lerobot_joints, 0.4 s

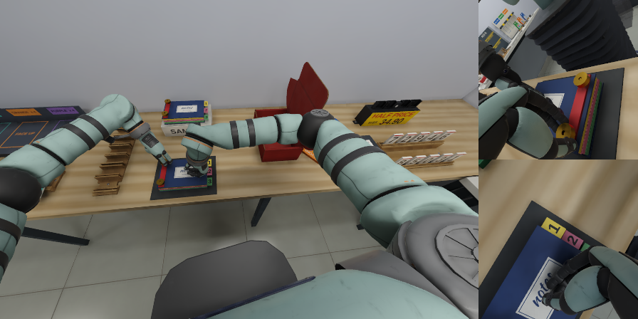R joints 78 28 -76 97 -136 85 -4, 461 62 52, 33 71 -63, -28 -56 -78, 4, tips 13 31 105, 18 48 105, 3 47 105. L joints 72 39 -62 60 148 -112 -68, 516 149 52, 0 -1 -100, 72 70 -1, 17, tips 13 -24 105, 19 -53 105, 4 -53 105. Torso joints 231. Base. Camera 138 -20 544, 54 -17 -82, -25 -97 4
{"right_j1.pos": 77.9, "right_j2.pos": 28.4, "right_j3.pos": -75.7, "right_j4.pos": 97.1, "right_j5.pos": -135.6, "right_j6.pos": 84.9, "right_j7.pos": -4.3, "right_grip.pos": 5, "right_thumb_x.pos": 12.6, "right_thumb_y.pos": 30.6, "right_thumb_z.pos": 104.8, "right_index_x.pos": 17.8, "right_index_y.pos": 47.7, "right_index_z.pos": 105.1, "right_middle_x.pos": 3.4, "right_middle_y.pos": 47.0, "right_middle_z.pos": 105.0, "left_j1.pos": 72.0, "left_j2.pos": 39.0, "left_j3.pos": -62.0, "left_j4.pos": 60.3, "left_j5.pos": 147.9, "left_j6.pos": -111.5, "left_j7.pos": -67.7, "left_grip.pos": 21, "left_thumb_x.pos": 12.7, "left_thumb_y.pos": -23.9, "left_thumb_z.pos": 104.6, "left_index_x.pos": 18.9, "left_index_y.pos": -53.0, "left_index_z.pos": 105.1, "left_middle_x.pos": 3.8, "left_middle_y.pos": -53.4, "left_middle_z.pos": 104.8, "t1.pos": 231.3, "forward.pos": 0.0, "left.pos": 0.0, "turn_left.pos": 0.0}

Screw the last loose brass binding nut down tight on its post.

{"right_j1.pos": 77.1, "right_j2.pos": 27.9, "right_j3.pos": -76.0, "right_j4.pos": 96.3, "right_j5.pos": -136.6, "right_j6.pos": 83.8, "right_j7.pos": -4.1, "right_grip.pos": 18, "right_thumb_x.pos": 12.2, "right_thumb_y.pos": 30.7, "right_thumb_z.pos": 104.0, "right_index_x.pos": 17.8, "right_index_y.pos": 48.5, "right_index_z.pos": 105.5, "right_middle_x.pos": 3.4, "right_middle_y.pos": 68.6, "right_middle_z.pos": 109.6, "left_j1.pos": 66.5, "left_j2.pos": 47.0, "left_j3.pos": -59.1, "left_j4.pos": 74.3, "left_j5.pos": 136.0, "left_j6.pos": -88.8, "left_j7.pos": -51.6, "left_grip.pos": 27, "left_thumb_x.pos": 11.8, "left_thumb_y.pos": -21.6, "left_thumb_z.pos": 104.1, "left_index_x.pos": 19.0, "left_index_y.pos": -55.4, "left_index_z.pos": 105.2, "left_middle_x.pos": 3.7, "left_middle_y.pos": -56.5, "left_middle_z.pos": 104.7, "t1.pos": 230.8, "forward.pos": 0.0, "left.pos": 0.0, "turn_left.pos": 0.0}
